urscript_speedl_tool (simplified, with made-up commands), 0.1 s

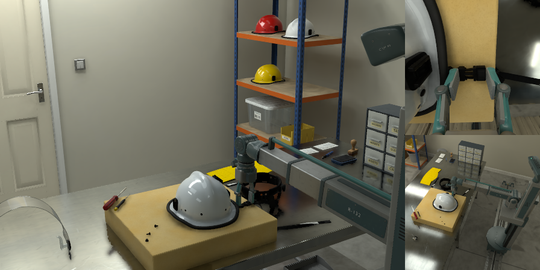R 150 825 1798, -3 100 -1, 89 3 45, 44. Camera 937, -1 30 96, 100 2 0

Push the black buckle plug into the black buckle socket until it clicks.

speedl(in_tool([0.002, -0.007, -0.004, -0.02, -0.03, 0.00]), a=5)
rq_move(156)
